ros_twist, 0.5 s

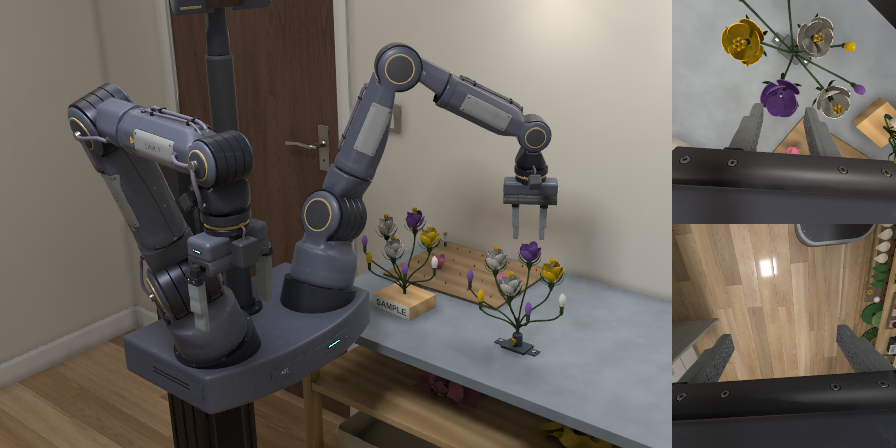R 359 -338 415, 0 0 -100, 0 100 0, 110. L 361 495 261, 0 0 -100, -87 -50 0, 43. Base. Camera 1239 -1063 973, -63 68 -36, 74 67 -4

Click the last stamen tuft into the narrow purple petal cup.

right_twist: {linear: {x: -0.001, y: 0.000, z: 0.000}, angular: {x: 0.00, y: 0.00, z: 0.00}}
right_gripper: {position: 0.110}
left_twist: {linear: {x: -0.185, y: 0.111, z: 0.001}, angular: {x: 0.05, y: 0.04, z: 0.00}}
left_gripper: {position: 0.043}
cmd_vel: {linear: {x: 0.000, y: 0.000}, angular: {z: 0.000}}
